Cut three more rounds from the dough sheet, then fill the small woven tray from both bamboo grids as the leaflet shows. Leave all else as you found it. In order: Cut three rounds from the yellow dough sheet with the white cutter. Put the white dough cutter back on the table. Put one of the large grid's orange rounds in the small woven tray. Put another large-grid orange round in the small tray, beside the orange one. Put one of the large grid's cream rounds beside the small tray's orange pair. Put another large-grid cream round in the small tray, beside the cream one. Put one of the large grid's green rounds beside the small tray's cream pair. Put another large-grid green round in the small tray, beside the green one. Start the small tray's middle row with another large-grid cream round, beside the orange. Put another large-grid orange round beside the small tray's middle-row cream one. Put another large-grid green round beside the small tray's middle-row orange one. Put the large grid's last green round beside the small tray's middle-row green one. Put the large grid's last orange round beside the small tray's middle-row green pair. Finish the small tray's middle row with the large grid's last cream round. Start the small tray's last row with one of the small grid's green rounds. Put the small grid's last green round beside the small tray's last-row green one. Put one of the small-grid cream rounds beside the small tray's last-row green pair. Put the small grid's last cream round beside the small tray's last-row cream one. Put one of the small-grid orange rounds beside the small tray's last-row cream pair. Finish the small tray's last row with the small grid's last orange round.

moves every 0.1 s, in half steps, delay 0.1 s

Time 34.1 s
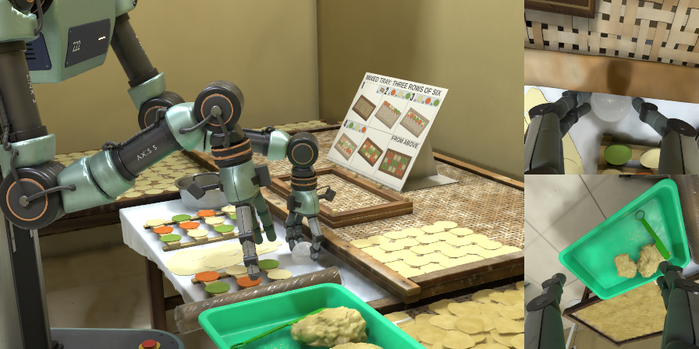C516 R494606521520598498511500599126t500425646i512574647m488574647e410581527 L518656649499600501546502411063t500541645i512461647m488460647e442576655

Li500498500
hold
hold
L500494500
L500484500
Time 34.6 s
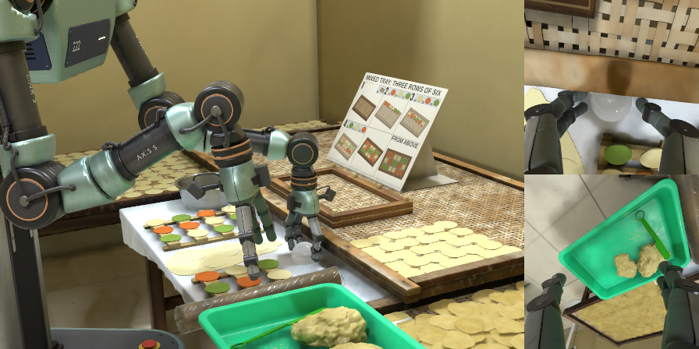C516 R494606521520598498511500599126t500425646i512574647m488574647e410581527 L518656649499600501546502411068t500543645i512458647m488458647e442576655

L498472499
L497454501503508495500
L495442502505518491500
L488438500509526489500
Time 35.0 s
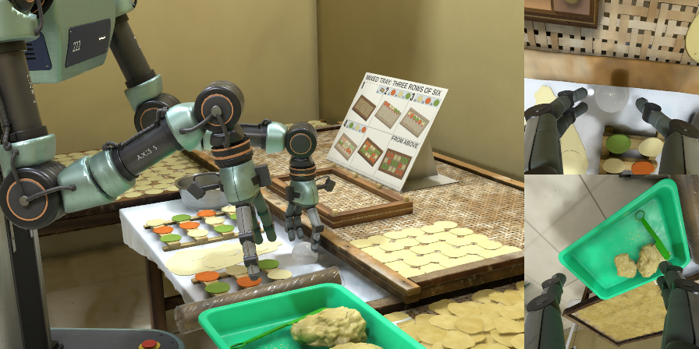C516 R494606521520598498511500599126t500425646i512574647m488574647e410581527 L518647649503600503541502409068t500543645i512458647m488458647e437578655

L485440498510530487500
L478444499508534486500
L472450500506534485500
L463460500506532485500
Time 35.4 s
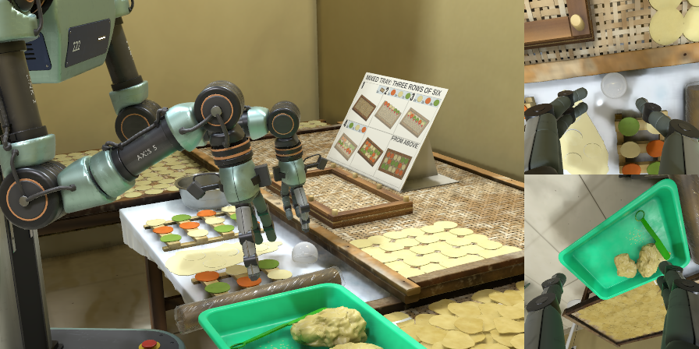C516 R494606521520598498511500599126t500425646i512574647m488574647e410581527 L513635649514599507518504402068t500543645i512458647m488458647e426581654

L456470501506530485500
L450484499504528484500
L452498500502524488500
L460514503500518491500
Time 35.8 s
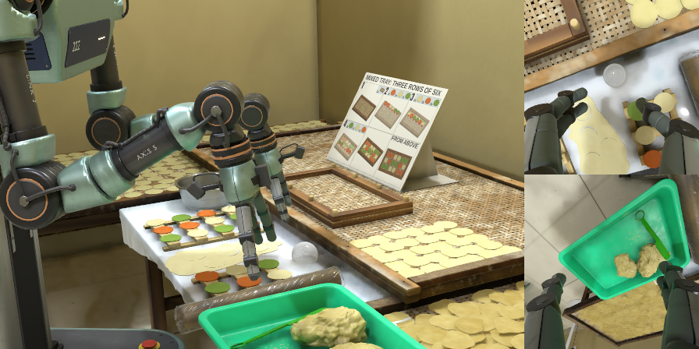C516 R494606521520598498511500599126t500425646i512574647m488574647e410581527 L504632649527596506498506400068t500543645i512458647m488458647e410582654

L469528501501512494500
L484528500
L494522499
L497510501
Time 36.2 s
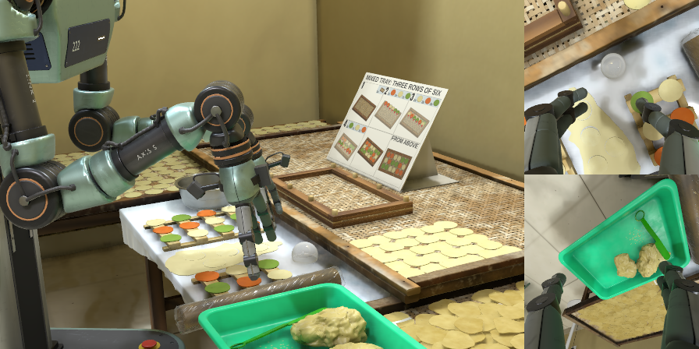C516 R494606521520598498511500599126t500425646i512574647m488574647e410581527 L500637649529595505493507401068t500543645i512458647m488458647e404581655

L497504501
hold
hold
B500501500
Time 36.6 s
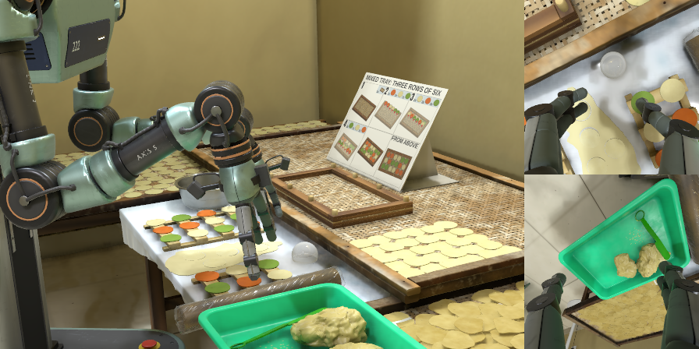C516 R494606521520598498511500599126t500425646i512574647m488574647e410581527 L500638649529595505493507401068t500543645i512458647m488458647e404581655

B500508500
B499520500
B499534500
L500500504 B499547500
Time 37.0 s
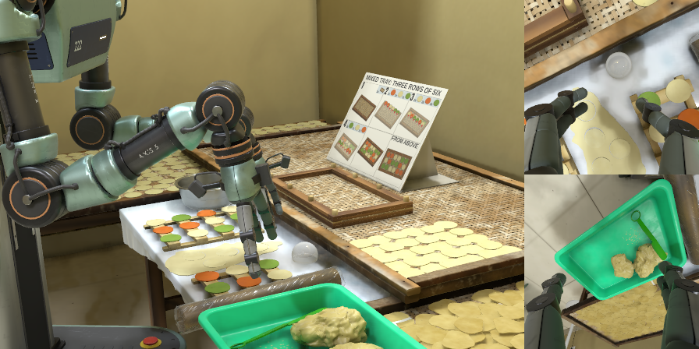C516 R494606528520598498511499599126t500425646i512574647m488574647e410581535 L500637656529595505493508401068t500543645i512458647m488458647e404581663

B499556500
B499561500
B499560500
B499557500
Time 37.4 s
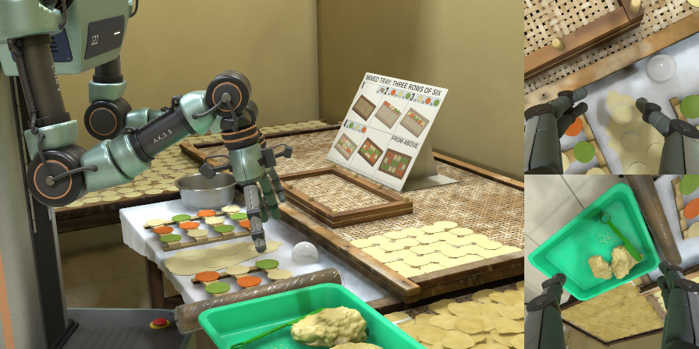C516 R497606554520598498511500599126t500425646i512574647m488574647e413581560 L503638682529596505493507400068t500543645i512458647m488458647e407581688

B499552500
B499541500
B499529500
B500514500
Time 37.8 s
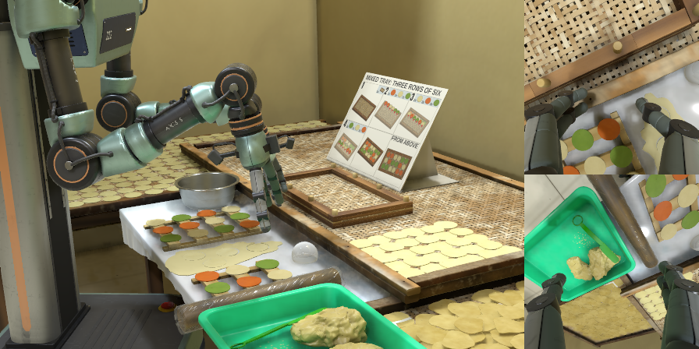C516 R499606573520598497511500599126t500425646i512574647m488574647e414581578 L504638701529596504493507400068t500543645i512458647m488458647e408581706

hold
hold
hold
hold
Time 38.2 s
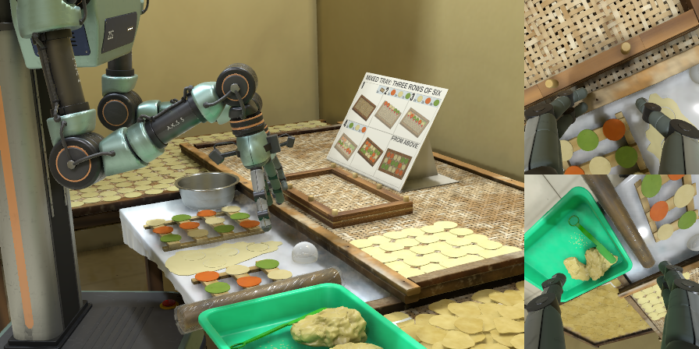C516 R499606572520598498511500599126t500425646i512574647m488574647e414581579 L505638701529595505493507401068t500543645i512458647m488458647e408581707

hold
hold
hold
L493486501t500499500i500501500m500501500
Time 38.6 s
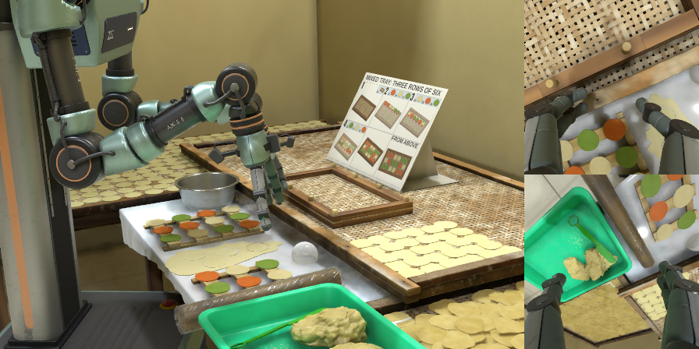C516 R499606573520598498511500599126t500425646i512574647m488574647e414581579 L505638701529595505493507401068t500543645i512458647m488458647e408581707

L486476501t500494500i500504500m500504500
L472472500500508496500t500497500i500503500m500503500
L459476500500518491500t500493500i500505500m500505500
L449488501501526487500t500501500i500501500m500501500
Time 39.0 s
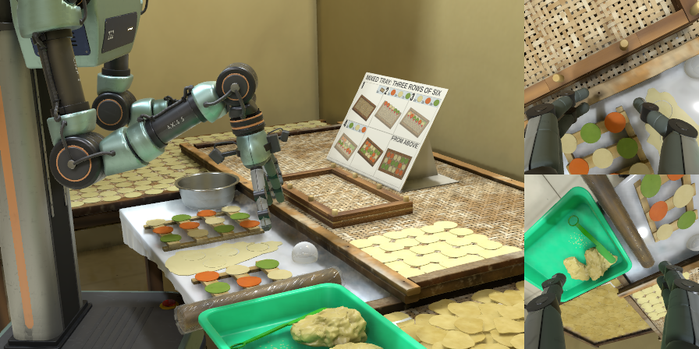C516 R499606573520598498511500599126t500425646i512574647m488574647e414581579 L499633701532595503487508401061t500539645i512461647m488461647e401580708

L447498500500530484500
L452512500498532483500i500499500m500499500
L461524501496532482500
L468534500496532482500i500499500
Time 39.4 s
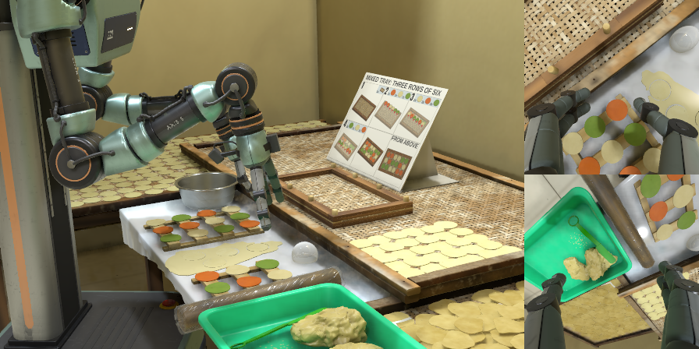C516 R499606573520598498511500599126t500425646i512574647m488574647e415581579 L490635701543590493466510407061t500540645i512462647m488461647e386575715

L474540501495532484500
L481544501494530485500
L487546502494526485500
L494546503495520488500
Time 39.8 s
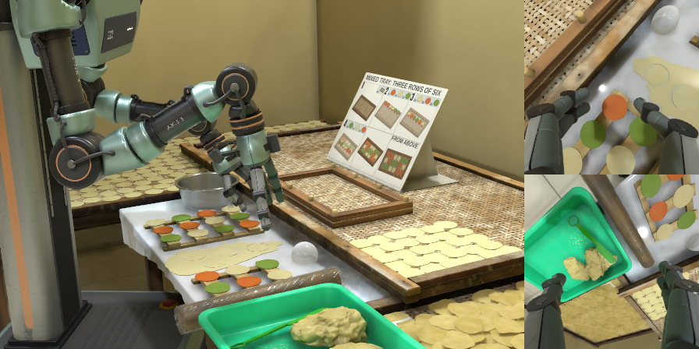C516 R499606573520598498511500599126t500425646i512574647m488574647e415581579 L486644701551584480447512416062t500540645i512461647m488461647e381571724

L495542504497512494500
L497532501497506496500
L498520499
L498510499
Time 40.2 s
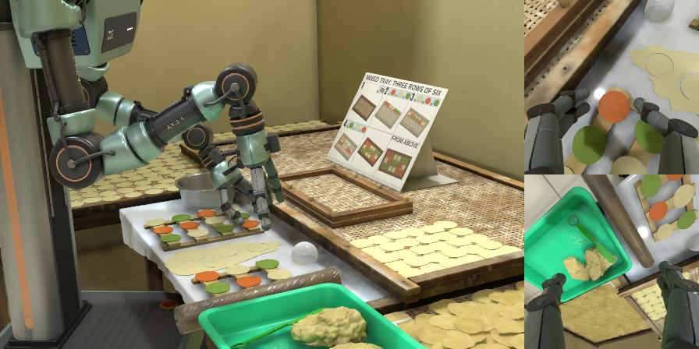C516 R499606573520598498511500599126t500425646i512574647m488574647e415581579 L485652701552582475443512419062t500540645i512461647m488461647e383572726

hold
hold
hold
L500512500t500492500i500508500m500508500
L500522500t500498500i500502500m500502500
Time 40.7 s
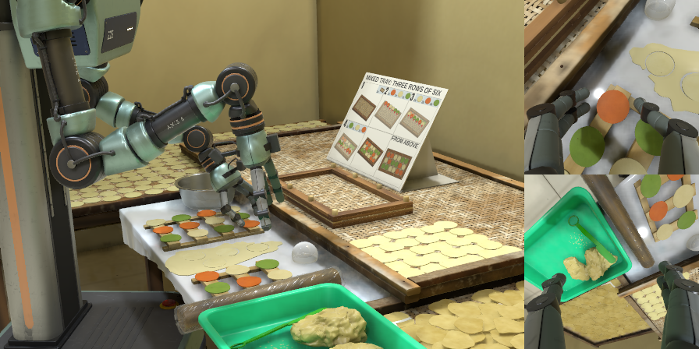C516 R499606573520598498511500599126t500425646i512574647m488574647e415581579 L485652701552582475443512419062t500540645i512461647m488461647e383572725

L500518500t500494500i500504500m500504500
L498506499t500495500i500505500m500505500
Lt500495500
Lt500495500i500505500m500505500
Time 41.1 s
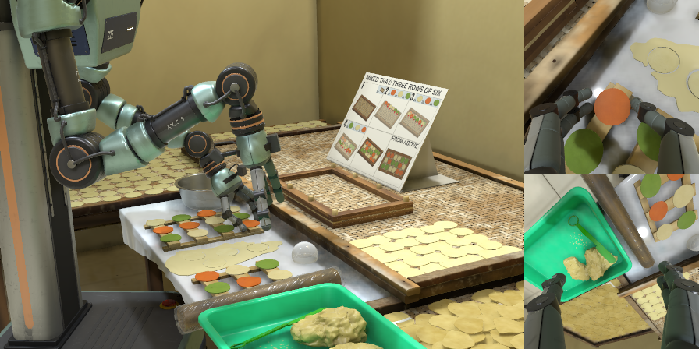C516 R499606573520598498511500599126t500425646i512574647m488574647e415581579 L485656701552582475443512419049t500534645i512467647m488467647e384573724

Lt500498500i500501500m500501500
Lt500495499i500502499m500504499
L499486502t500494499i500503499m500505499
L499470502t500493499i500504499m500508499
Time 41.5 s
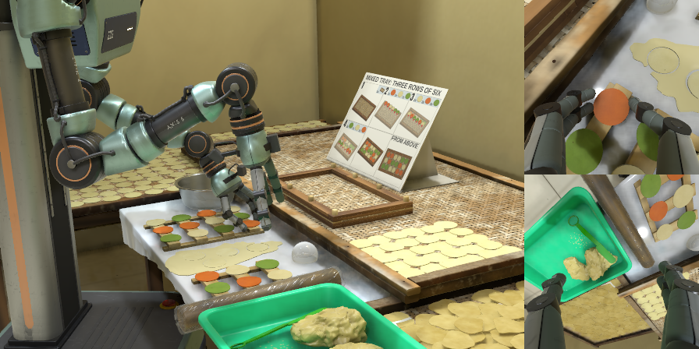C516 R499606573520598498511500599126t500425646i512574647m488574647e415581579 L485655701552582475443512419046t500532645i512470646m488467647e384572724

L503450504
L507434508500498500500t500494499i500503500
L522424522500496500500t500494499m500509499
L535426536500496500500m500509498
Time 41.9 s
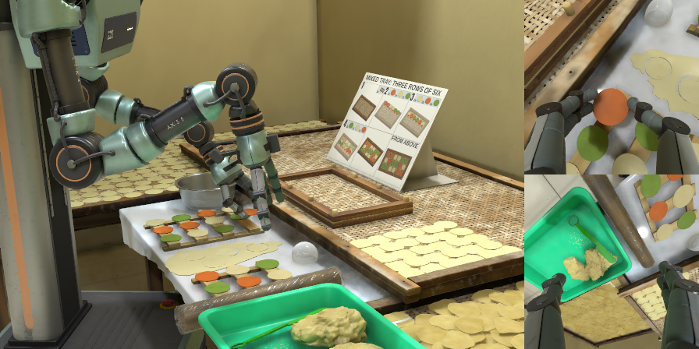C516 R499606573520598498511500599126t500425646i512574647m488574647e415581579 L486644702552582476444512418043t500531645i512474646m488467647e383570731

L551436552500494500500
L563448563500494500500
L569462569500494500500
L571474570501492498500
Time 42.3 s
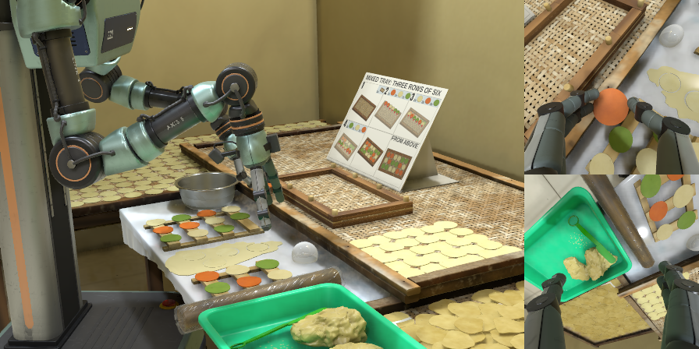C516 R499606573520598498511500599126t500425646i512574647m488574647e415581579 L498632714553582478447512416043t500531645i512475646m488467647e395566750

L572480572501492498500
L574486573501492498500
L573490575500492500500
L572494572500492500500
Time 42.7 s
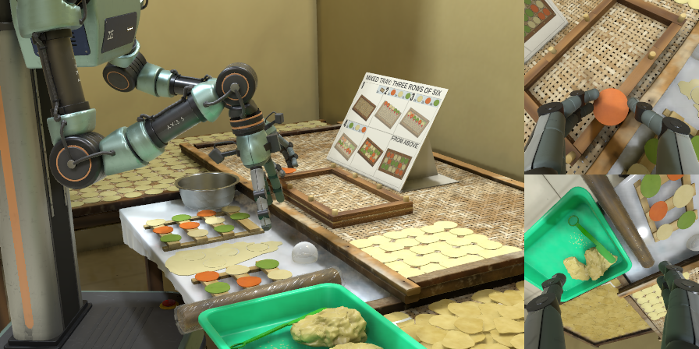C516 R499606573520598498511500599126t500425646i512574647m488574647e415581579 L514628730554582481452512413043t500531645i512475646m488467647e409562759

L574498573501494498500
L570500571501494498500
L564502566
L559506558500496500500
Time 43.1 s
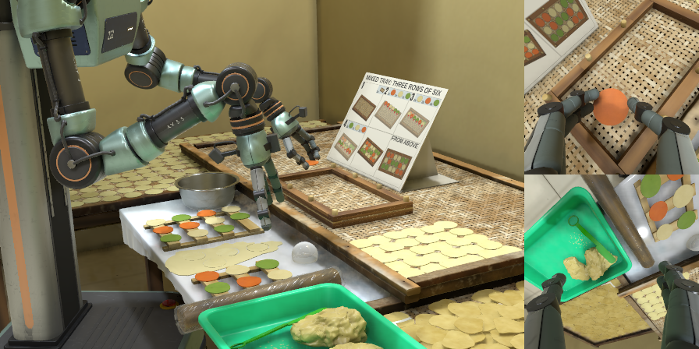C516 R499606573520598498511500599126t500425646i512574647m488574647e414581579 L530628746555582483456512411043t500531645i512475646m488467647e422562759

L547510547
L535510536503498499500
L521510523503498499500
L510510510
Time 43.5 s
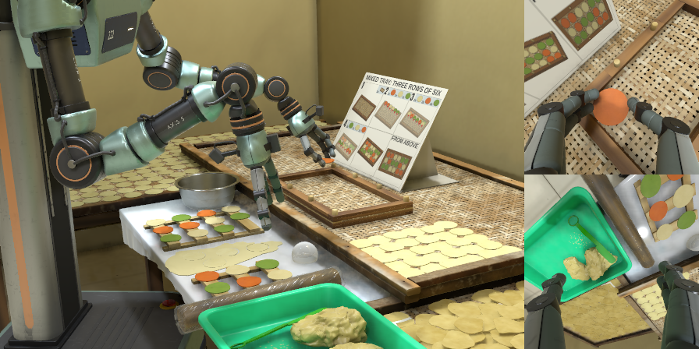C516 R499606573520598498511500599126t500425646i512574647m488574647e414581579 L540631755555582484457512410043t500531645i512475646m488467647e431563756

L503506504
hold
L500498500
hold
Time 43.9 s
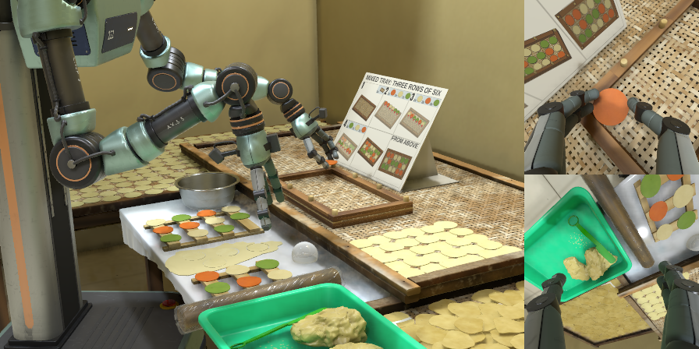C516 R499606573520598498511500599126t500425646i512574647m488574647e414581579 L541632756555582485457512410043t500531645i512475646m488467647e432564756

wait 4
L498496499
hold
hold
hold
L498506499
L498516499
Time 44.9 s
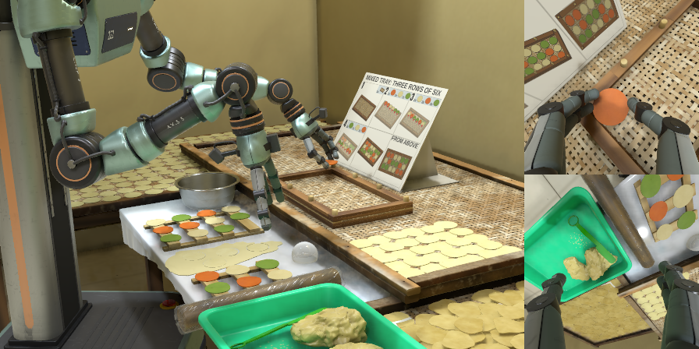C516 R499606573520598498511500599126t500425646i512574647m488574647e414581579 L541632756555582485458512410043t500531645i512475646m488467647e432564755

L497522498
L497526498
L497520498
L497512501
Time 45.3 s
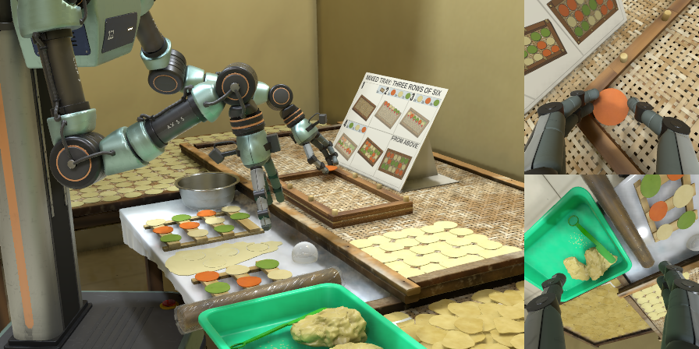C516 R499606573520598498511500599126t500425646i512574647m488574647e414581579 L540638756555582485457512410043t500531645i512475646m488467647e433566753

L497506501
hold
hold
hold
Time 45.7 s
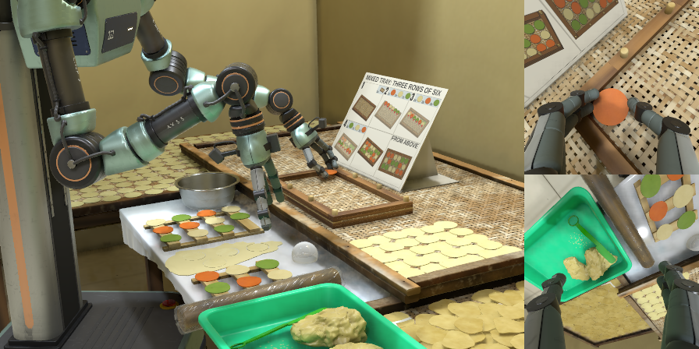C516 R499606573520598498511500599126t500425646i512574647m488574647e414581579 L540639756555582485458512410043t500531646i512475646m488467647e433566752

Lt500497500m500505500
L498496499t500499500m500501500
Lt500501500i500498500m500498500
L500496500t500503500i500497500m500497500
Lt500504500i500495500m500496500
Lt500508500i500489501m500493500
Li500489501m500495500
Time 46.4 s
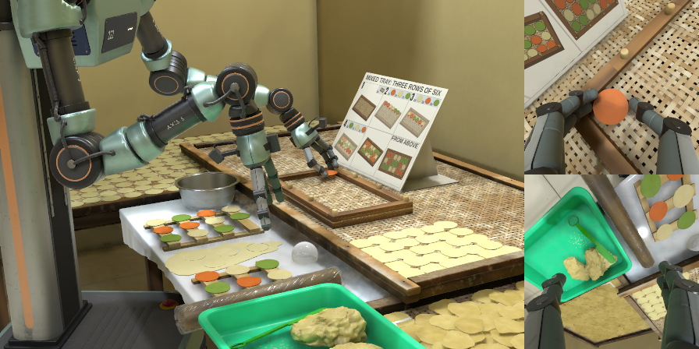C516 R499606573520598498511500599126t500425646i512574647m488574647e414581579 L540639756555582485458512410050t500534646i512471646m488463647e433566752

Lm500498500
Lm500498500
hold
L497492498
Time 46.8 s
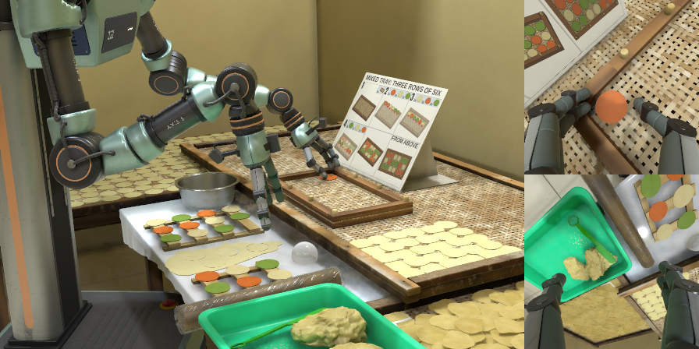C516 R499606573520598498511500599126t500425646i512574647m488574647e414581579 L540639756555582485458512410061t500540646i512462647m488462647e433566752

L495480497i500499500
L481466494500504500500
L461456487500510500500m500500499
L438456479500520500500
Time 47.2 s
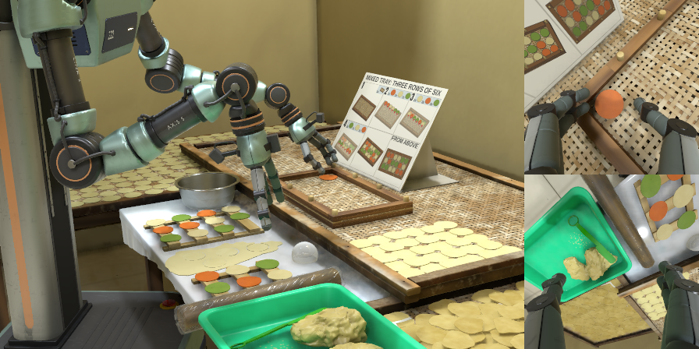C516 R499606573520598498511500599126t500425646i512574647m488574647e414581579 L536633755555582483455512412062t500540646i512461647m488460647e428563757

L417462472501530503500
L408472467501536503500
L411482466499536502500m500500501
L415490468499538502500
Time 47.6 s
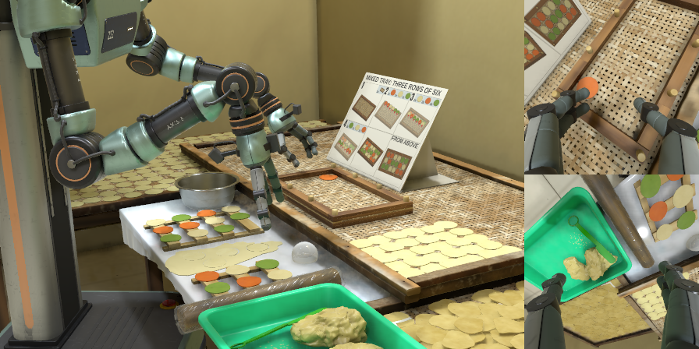C516 R499606573520598498511500599126t500425646i512574647m488574647e414581579 L518627748548583472435512425062t500540646i512461647m488460646e415551770

L421494469501538503500
L424498471501538503500
L425502474501540503500
L427506475502538501500
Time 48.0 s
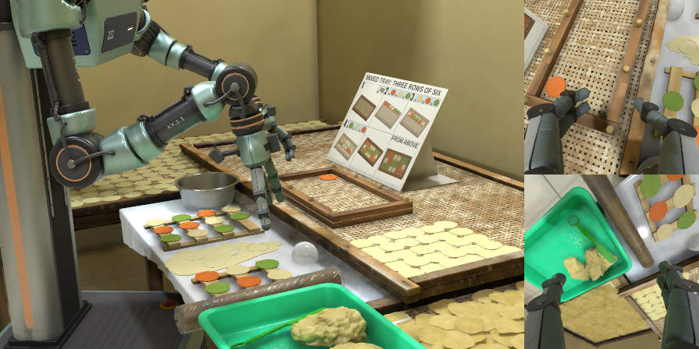C516 R499606573520598498511500599126t500425646i512574647m488574647e415581579 L501627742537584461417512446062t500540646i512461647m488461647e411539777

L426508472502538501500
L426510472501538503500
L430512474501538503500
L426516472502538501500
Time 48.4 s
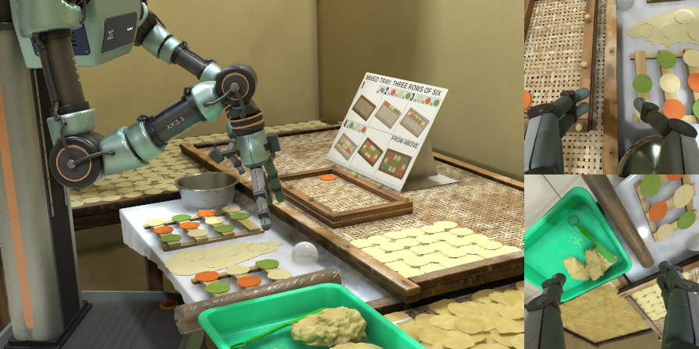C516 R499606573520598498511500599126t500425646i512574647m488574647e415581579 L485630736524585453405511472062t500540646i512461647m488461647e409534780

L424520471502538501500
L420526471503538502500
L421534469502538501500
L423544470502536501500
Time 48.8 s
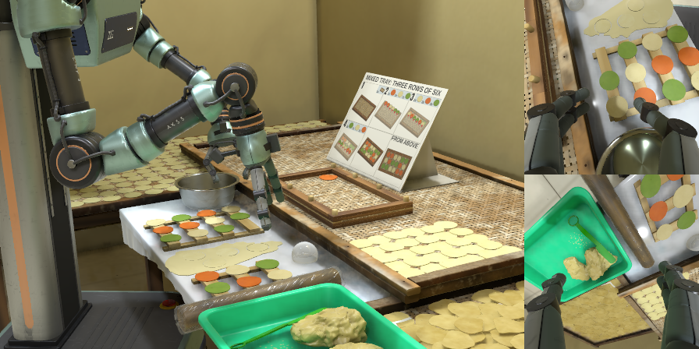C516 R499606573520598498511500599126t500425646i512574647m488574647e415581579 L469636730510586450401511499062t500540646i512461647m488461647e402538777

L428552473502530501500
L445554480502522501500
L466552488502516501500
L482542492502510501500
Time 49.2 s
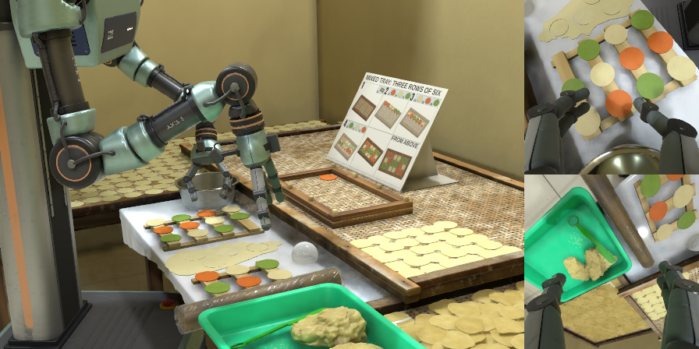C516 R499606573520598498511500599126t500425646i512574647m488574647e415581579 L457647725501586449402511517062t500540646i512461647m488461647e393550766

L491530495
L497516498
L498506499
hold
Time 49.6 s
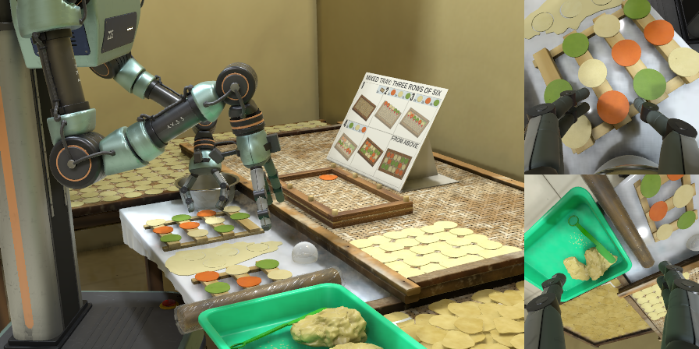C516 R499606573520598498511500599126t500425646i512574647m488574647e415581579 L455652724500586450402511519062t500540646i512461647m488461647e392554762

hold
L499512502t500496500i500504500m500504500
L499522502t500493500i500506500m500507500
L500516500t500496499i500503499m500503499
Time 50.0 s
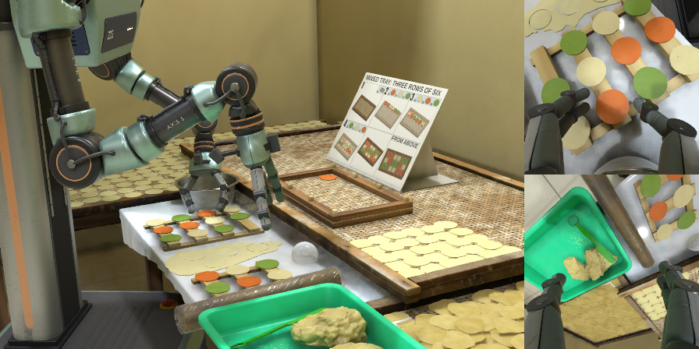C516 R499606573520598498511500599126t500425646i512574647m488574647e415581579 L455655725499586450402510519057t500537646i512464647m488463647e393556760

L500506500t500497500i500503500m500503500
Lt500495500i500505500m500505500
hold
Lt500495500i500505500m500505500
